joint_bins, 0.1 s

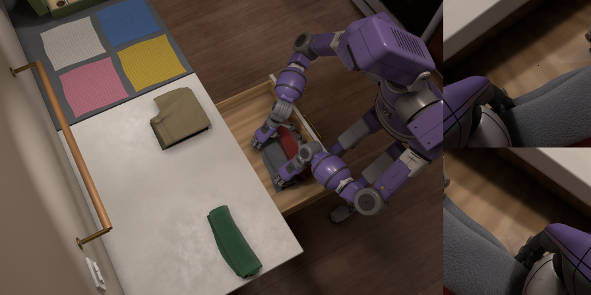R joints 33 47 -42 110 24 -65 48, 389 -210 704, -25 4 -97, 97 0 -25, 74, tips 15 2 124, 21 91 125, 4 92 125, -12 92 122. L joints 70 16 -91 95 22 -78 88, 390 -45 705, -24 -3 -97, -97 0 24, 74, tips 15 -2 124, 21 -91 125, 4 -92 125, -12 -91 122. Torso joints 436. Base. Camera 955 455 2415, -20 -39 -90, -89 46 0

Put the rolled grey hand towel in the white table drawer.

128 128 128 128 128 128 128 198 128 128 128 128 128 128 128 128 128 128 128 128 128 128 128 128 128 128 128 198 128 128 128 128 128 128 128 128 128 128 128 128 128 128 128 128
